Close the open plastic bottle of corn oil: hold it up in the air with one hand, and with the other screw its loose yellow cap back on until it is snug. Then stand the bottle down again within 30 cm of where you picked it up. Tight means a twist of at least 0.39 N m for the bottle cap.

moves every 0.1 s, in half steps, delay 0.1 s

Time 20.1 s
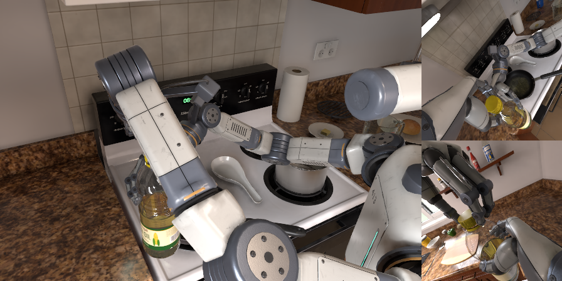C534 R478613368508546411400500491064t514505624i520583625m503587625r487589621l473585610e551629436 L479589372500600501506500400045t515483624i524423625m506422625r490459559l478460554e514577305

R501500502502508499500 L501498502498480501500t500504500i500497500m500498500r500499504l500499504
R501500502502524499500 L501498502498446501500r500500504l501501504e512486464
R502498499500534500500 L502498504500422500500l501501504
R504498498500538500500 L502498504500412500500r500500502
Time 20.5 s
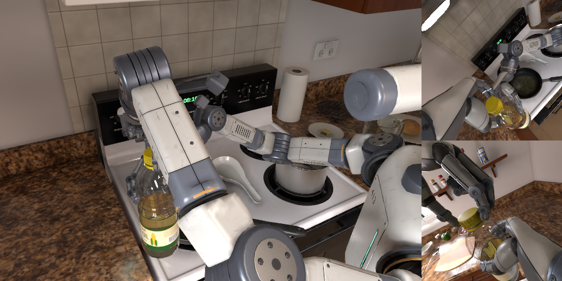C534 R478613368495546412400500505064t514505624i520583625m503587625r487589621l473585610e554630439 L479589372500600500539499408051t515486624i524420625m506420625r490459564l479461559e516574300

R503498501500538500500 L500498504500410500500r500501501
R503498501500538500500 L499500503501412502500r500501501e521460503
R503498501500538500500 L501500502501410502500r500501501
R504496498500536500500 L500498500500410500500
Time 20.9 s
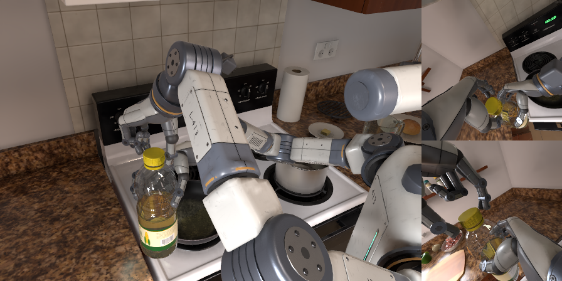C534 R477613368471547416406500533064t514505624i520583625m503587625r487589621l473585610e556631439 L479589372500600500588500452052t515487624i524420625m506420625r490460565l479461560e520566300

R502496499500536500500 L498498501502412499500
R502498499500538500500 L498498501500412500500e522470567
R503498501500538500500 L498500501500412500500
R504496500500538500500 L500498500500412500500
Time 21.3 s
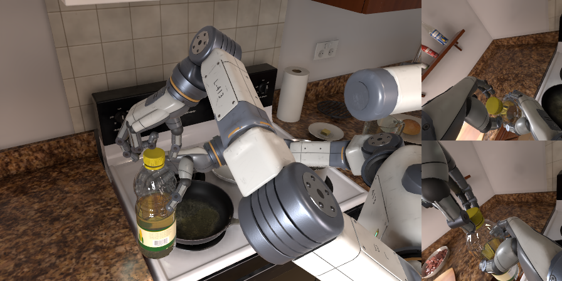C534 R477614369449547428418500558064t514505624i520583625m503587625r487589621l473585610e552633435 L478589373500600500599500516052t515487624i524420625m506420625r490460566l479461560e524561314

R502494499500536500500 L499500498500416500500
R501496497501534502500 L499502498498420501500
R502496499501528502500 L500500500498432501500e524516590
R503496501500516500500 L501500502500460500500
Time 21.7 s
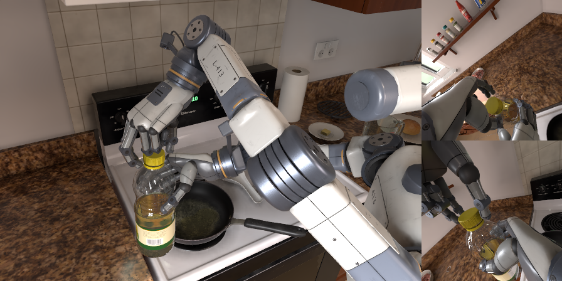C534 R477613369433546442435500576064t514505624i520583625m503587625r487589621l473585610e547633427 L478589372500600500574500568052t515487624i524420625m506420625r490460566l479461560e528562333

R503496501500506500500
hold
hold
hold
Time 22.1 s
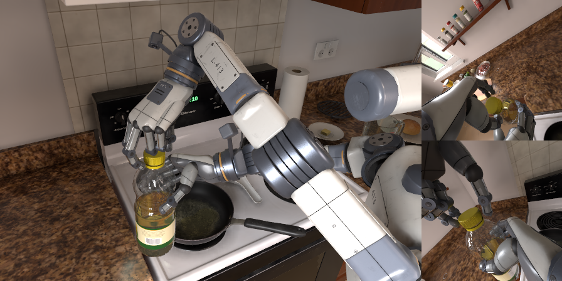C534 R477613369431546444437500578064t515505624i520583625m503587625r487589621l473585610e547632426 L477589372500600500569500572052t515487624i524420625m506420625r490460566l479461560e529563336

Ri501479497m501489499r500495500 Lt500499500i500501500m500501500
L502502499t500495500i500505500m500505500
L502504499
Lt500495500i500505500m500505500
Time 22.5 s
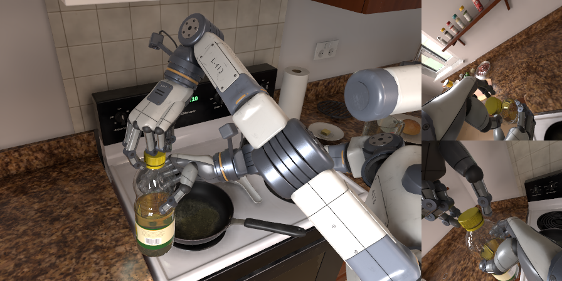C534 R477613369431546444437500578064t514505624i521583625m504587625r487589621l473585610e547632426 L478589372500600500570500572044t515483624i524424625m506424625r490460566l479461560e529563335

L500502500t500496500i500505500m500505500
Lt500497500i500505500m500505500
Lt500497500i500505500m500505500
Lt500496500i500505500m500501500
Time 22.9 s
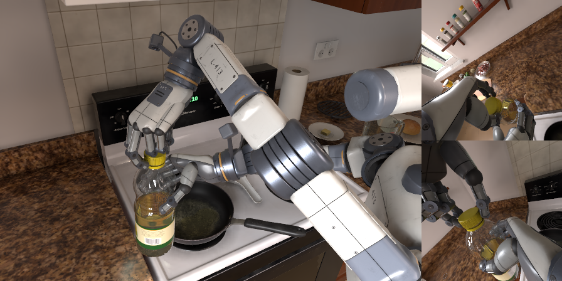C534 R477613369431546444437500578064t514505624i521583625m504587625r487589621l473585610e547632426 L477590372500600500570500572036t515480624i524430625m506429626r490460566l479461560e529563335

Lt500501500i500505500
Li500503500m500499500
Lt501487497i499506498m500508497r500500499l500500499
Lt502472492i498511496m500513495r500500497l501500497
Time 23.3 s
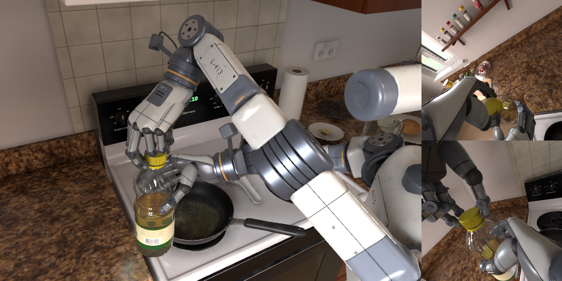C534 R477613369431546444437500578064t515505624i521583625m504587625r487589621l473585610e547633427 L477590372500600500570500572033t515480624i524433626m506430625r490460566l479461559e529563335

Lt502476494i498510497m500511497
Rt505538494m500489499 Lt502476494i498511497m499511497r500500497l501499497
Lt502475493i498512497m499512496r500500497l501500497
Lt502474492m500513495l500500498
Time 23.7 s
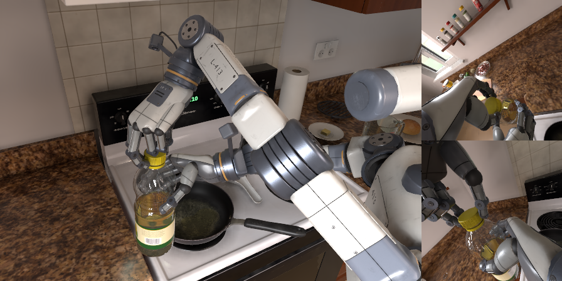C534 R477613369431546444437500578064t515505625i521583625m504587625r487589621l473585610e547632427 L477590372500600500570500572031t515477624i524433625m506430625r490460562l479460555e529563335

Li498513496r500500497l500500498
R500498500500498500500 L502498499500506500500t503473492i498514496m500514495l500500498
R498498501500486500500 L503500501500532500500t503472492r500499497l500499498
R499498503499474498500 L503500501500562500500t503471491m499515495l500499498
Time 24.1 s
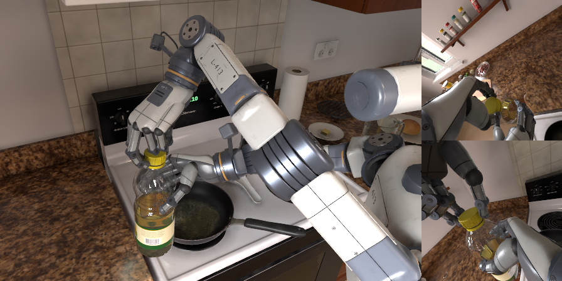C534 R477613369434546441434500575064t515505625i521583625m504587625r487589621l473585610e548633428 L478590372500600500577500564031t516477624i523433625m506430625r490460558l479460553e528562331

R499498503499466498500 L503500501500580500500t501471490i499515495
R499498503498462501500e526496541 L505498502502588499500t501469490i498516495r500499499l500499499
R499498503498462501500 L505498502502590499500t501466488i498518494m500517494
R499498503500462500500 L505500502500588500500r499499499l500499499
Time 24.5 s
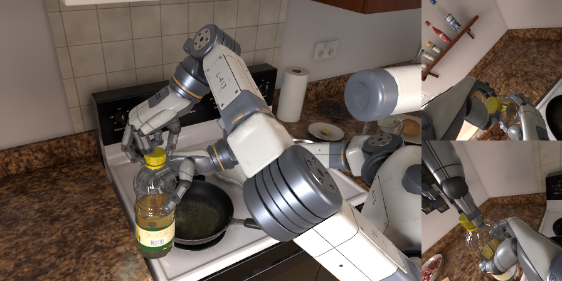C534 R477613369451546426416500555064t515505625i521582625m504587625r487589621l473585610e553633436 L478590373500600500600500507030t517477624i524433625m505430625r490459557l478459551e523561312

R498498501499462498500 L504500500500588500500m500517493r499499499
R498498501499462498500 L504500500502588499500t500466487r499498499
R498498501499462498500 L504498500502588499500
R498498501499464498500 L504498498500588500500
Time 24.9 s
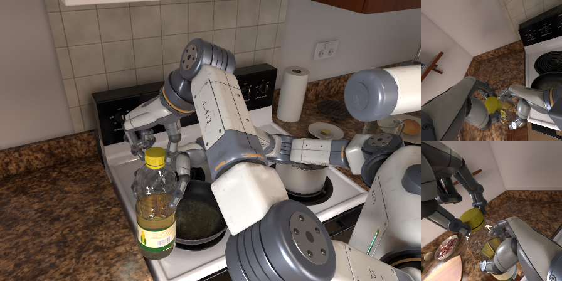C534 R477613368474547415404500529064t515505624i521582625m504587625r487589621l473585610e555631440 L479590373500600500583499445030t515476624i524433625m505430625r490457556l478458551e519569300

R500498500497464499500 L504498498500588500500
R500498500497462499500 L504500498502588499500e483530501
R499498498499466498500 L504498498503580501500
R499496498500470500500 L504498498501570502500
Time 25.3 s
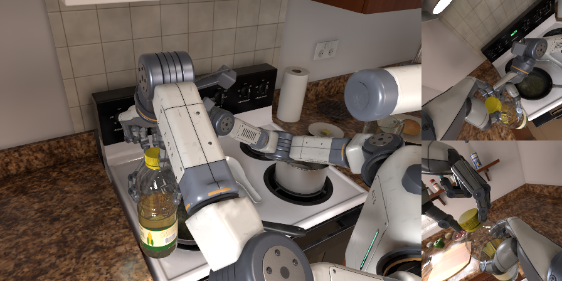C534 R478613369497546411400500504064t515505625i521582625m504587625r487589621l473585610e554629439 L479590372501600500535499406029t519475624i524432626m504430625r489457556l478458551e515576300

R501496497499476498500 L504500500501556502500t497469488i497519493m501518492
R502498499499482498500 L504500500501542502500
R502498499499488498500 L504500500500528500500t491470488m502516493
Lt488469488m502515494
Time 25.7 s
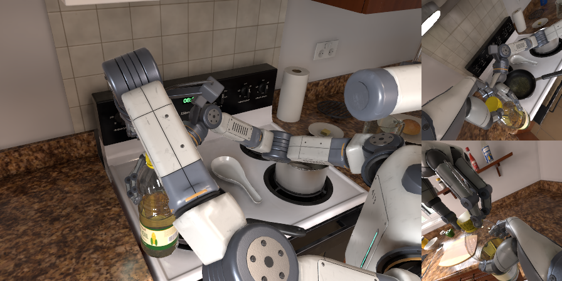C534 R478613369507546412400499491064t516504625i521581625m504586625r487588621l473585610e552628437 L479590372500600500505500400026t526474623i523433625m504433624r489457556l478458551e514577305

hold
Lt485469488m501514494
Lt487473491i499516495m501512495
Lt495489497i500507498m501505498
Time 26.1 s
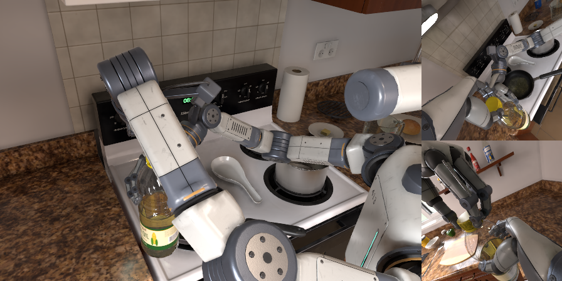C534 R478613369507546412400499491064t516504625i521581625m504586625r487588621l473585610e552628437 L480590372500600500505500400027t525475623i523433625m505433625r489457556l478458551e513577306

Lt500501500i500499500m500499500
Lt500503500i499497500m500497500
Lt499504500i499495500m500496500
Lt495507501i500492500m501493500r500502504l500501503
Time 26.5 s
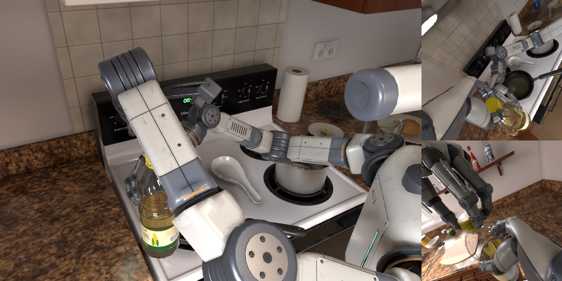C534 R478613368508546412400500490064t516505625i521582625m504586625r487589621l473585610e551628437 L480590372500600500503500400033t526478623i523430625m504429625r489457556l478458551e513577306

R502496499499498498500 Lt493506501m502493500r500501503
Lt492503501m501496500r500502507l501502506
Rt503539493i499481497r501495500 Lt494503500i500497500m501497500r500500504l501501504
L500484500t497506500i500494500m500494500r500500504l500500503
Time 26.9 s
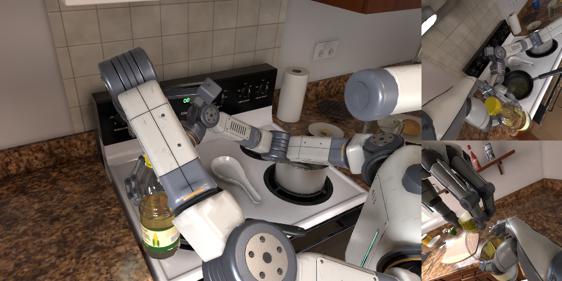C534 R478613368509546412401500490064t516505625i521582625m504586625r487589621l473585610e551628437 L480590372500600500503500400045t517483624i523423625m506422625r490459562l478460556e513577306

L501466497t498506500i500494500r500500502l500500502
L503454479500492500500r500500502
L502454453500482500500
L501468431500472500500r500500501l501500501e513486439
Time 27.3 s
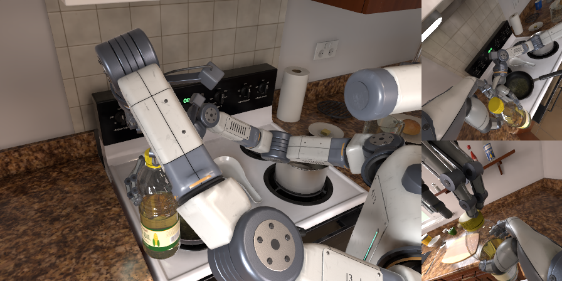C534 R478613368509546412401500489064t515505625i521582625m504587625r487589621l473585610e551628437 L480581367500600500510500400057t515489624i523417625m506417625r490459565l478461558e516573305

R501498502 L502488424500470500500r500501501
R503498516500504500500 L504498428500472500500
R506498537500512500500 L503500435500476500500r500501501
R512496563500520500500 L502500448500478500500
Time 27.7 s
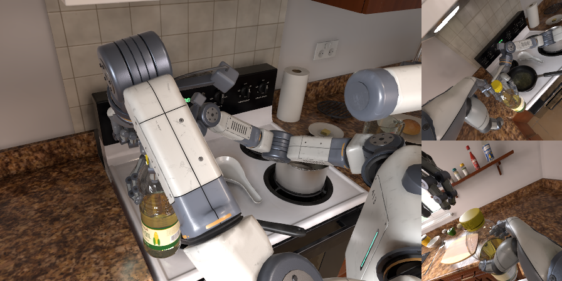C534 R478613372506546411400500493064t515505625i521582625m504587625r487589621l473585610e553628439 L480580352500600500530500405057t515489624i523417625m506417625r490460566l479461559e518574290

R517496583500524500500 L503498459500482500500
R521498596501528497500e561498555 L503498474498490501500
R521498607501532497500e568494556 L501500488
R521496612500532500500e572494550
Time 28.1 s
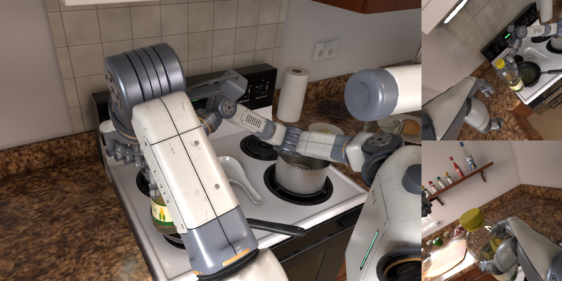C534 R482613392488546412401501514064t515505625i521582625m504587625r487589621l473585610e566628450 L480580346500600500538500407057t515489624i523417625m506417625r490460566l479460559e520575284

R521496612500532500500e573492543
R522496609501534497500
R522498609501534497500
R522498609499532498500
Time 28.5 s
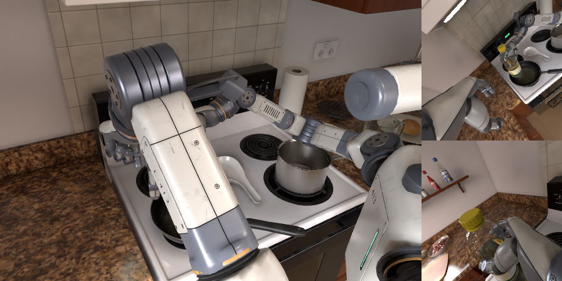C534 R485613416467547418408502539064t515505624i521582625m504587625r487589621l473585610e582626458 L480580346500600500538500407057t515489624i523417625m506417625r490460566l479460559e519575284

R522498609499532498500
R522500609501534497500t502538493i499480497
R522504609502534499500
R522514604500534500500
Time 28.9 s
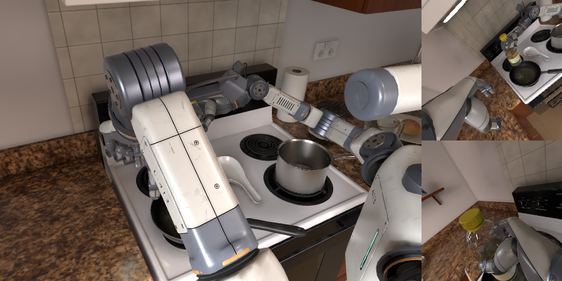C534 R489614440448547429420503560064t514505624i520582625m503587625r487589621l473585610e595622462 L480580346500600500538500407057t515489624i523417625m506417625r490460566l479460559e519575284

R524522604499534498500
R525532601501534497500
R524538599502536499500
R524540595501534497500
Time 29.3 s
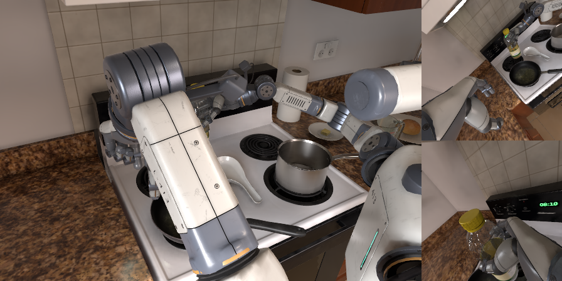C534 R494622463432548444439504579064t514505624i520582625m503587625r487589621l473585610e608616464 L480580346500600500538500407057t515489624i523417625m506417625r490460566l479460559e519575284

R524540595501534497500
R523540597500534500500
R523542597500534500500
R524540595501534497500
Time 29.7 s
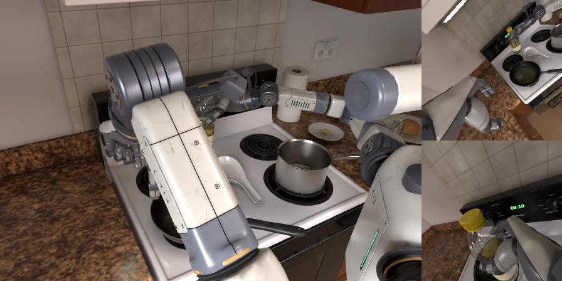C534 R498631484421548463460505591064t514505624i520582625m503587625r487589621l473585610e612611464 L480580346500600500538500407057t515489624i523417625m506417625r490460566l479460559e519575284

R524542595501536497500e496510500
R520542586500534500500e493520499
R518546576500530500500t505538494e488536497
R514544562501528497500e484544494
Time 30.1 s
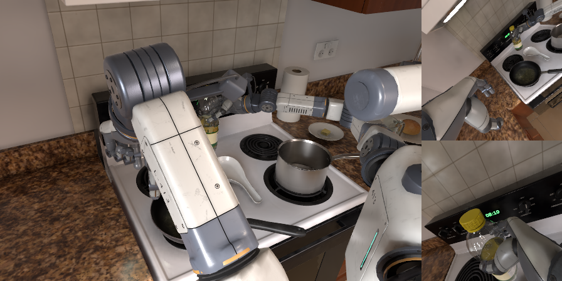C534 R502642504415549482483505598064t514505624i520582625m503587625r487589621l473585610e611616463 L480580346500600500538500407057t515489624i523417625m506417625r490460566l479460559e519575285

R514544553501526497500
R510538540500522500500
R507536530500516500500
R505528520499512498500
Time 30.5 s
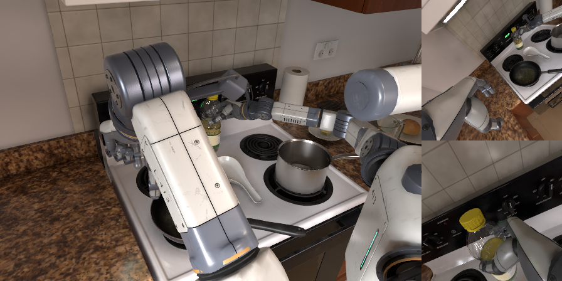C534 R504651514414550496499505600064t515505624i520582625m503587625r487589621l473585610e608625462 L480580346500600500538500407057t515489624i523417625m506417625r490460566l479460559e519575285

R504520514499510498500
R502508508500506500500
R501504502
hold
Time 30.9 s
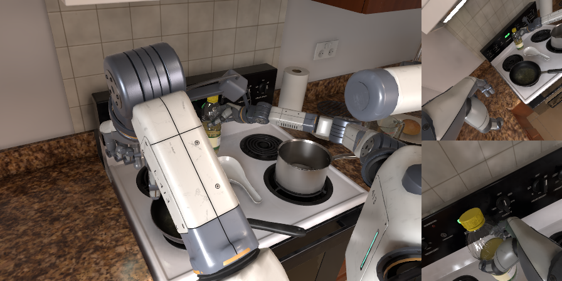C534 R505654516414550500503505600064t516505624i520582625m503587625r487588621l473585610e606627461 L480580346500600500538500407057t515489624i523417625m506417625r490460566l479460559e519575284

hold
hold
hold
Rt501539493i500480497
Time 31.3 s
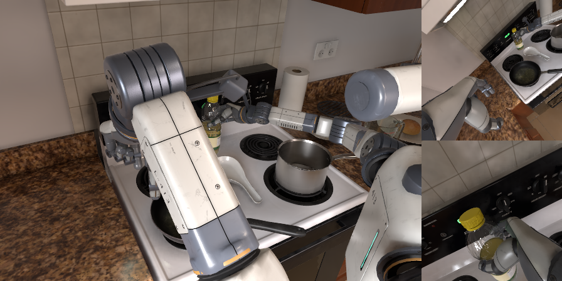C534 R505654516414550500503505600064t516505624i520582625m504587625r487588621l473585610e606627461 L480580346500600500538500407057t515489624i523417625m506417625r490460566l479460559e519575284

L497500499
hold
hold
L501500502
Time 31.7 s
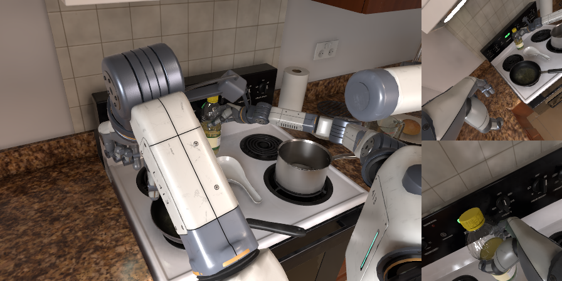C534 R505654516414551500503505600064t516505624i521582625m504587625r488588621l473585610e606627461 L480580346500600500538500407057t515489624i523417625m506417625r490460566l479460559e519575285

R500498500
hold
hold
hold
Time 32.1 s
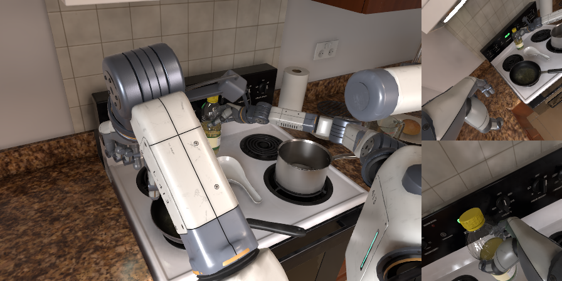C534 R505654516414551500503505600064t516505624i521582625m504587625r488588621l473585610e606627461 L480580346500600500538500407057t515489624i523417625m506417625r490460566l479460559e519575285

Rt500536495i499481498m501490499
R500502500t500518499i500491499m500495499r500498500
Rt500499500i501500500m500501500r500501500
Rt500498500i500502500m500502500r500502500
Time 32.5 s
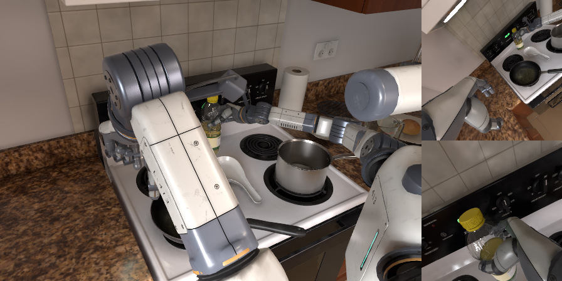C534 R505654516414551500503505600067t516503624i521582625m504587625r488589621l473585610e606628461 L480580346500600500538500407057t515489624i523417625m506417625r490460566l479460559e519575285

R501500502t500497500i500504500m500504500r500504500l500505499
Rt500492500i499515500m500512500r500510500l500511497
Rt500490499i500517499m500512500r500510500l500512496
Rt500492499i500511499m500507500r500506500l500509496
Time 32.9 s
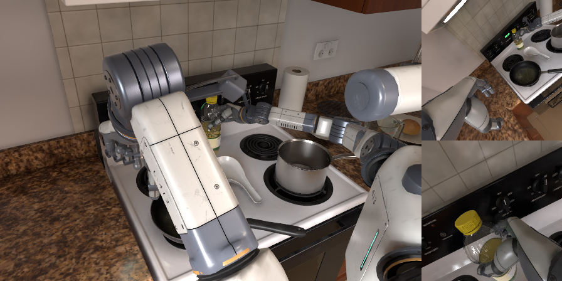C534 R505654516414551500503505600090t515493624i521597626m504598625r487599622l473596607e606627461 L480580346500600500538500407057t515489624i523417625m506417625r490460566l479460559e519575285

Rt500497500i500503500
R509500500t500493498i500506499m500507500r500506500l499507496
R524498500t500495498
R536496501m500505500r500505500
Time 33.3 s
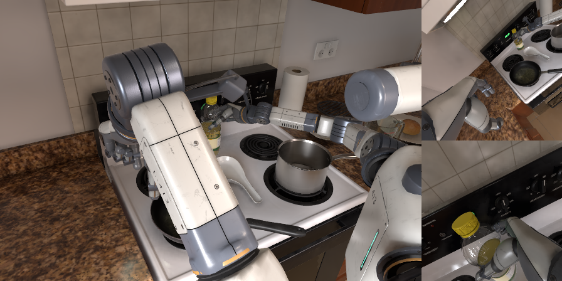C534 R507654516414551500503505600096t515485622i521605624m504605625r487605622l473601604e609626461 L480580346500600500538500407057t515489624i523417625m506417625r490460566l479460559e519575285

R538492500501500502500t500501501
R540490501t500503501e536444507
R534492497e530434508
R526490494e523460502
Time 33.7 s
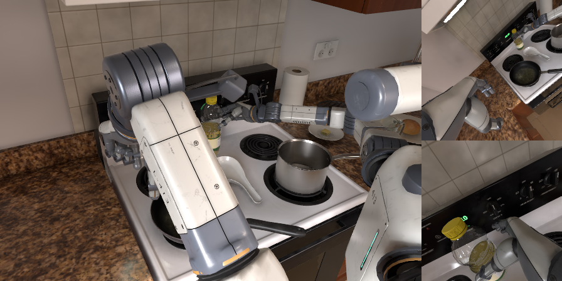C534 R516652516413550501504505600096t515486622i521606624m504606625r487607622l472602604e616615462 L480580346500600500538500407057t515489624i523417625m506417625r490460566l479460559e519575285

R522490494
R526490499
R526490499
R527488501
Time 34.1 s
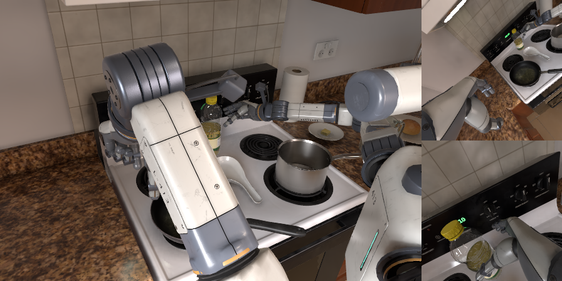C534 R521650516413550501504505600096t515487622i521606624m504606625r487607622l472602604e622617461 L480580346500600500538500407057t515489624i523417625m506417625r490460566l479460559e519575285

R533482500499498498500
R539472499
R541466498
R538468500
